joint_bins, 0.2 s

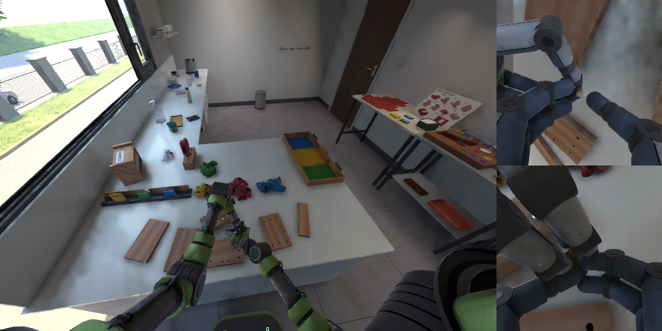R joints -28 -11 97 45 -29 74, 523 7 872, 76 8 -64, -2 -99 -15, 0, tips 0 -7 129, 12 8 132, -12 5 130. L joints -17 23 75 1 -88 -137, 539 10 899, -45 -34 -83, 78 29 -55, 13, tips 0 16 146, 12 -14 147, -12 -14 147. Torso joints 699. Base. Head -6 43. Camera 116 -9 1710, 72 -7 -69, -10 -99 0

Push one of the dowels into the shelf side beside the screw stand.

128 128 128 128 128 128 0 128 128 128 128 128 128 128 128 128 128 128 128 128 128 128 26 128 128 128 128 128 128 128 128 128 128 128 128 128 128 128
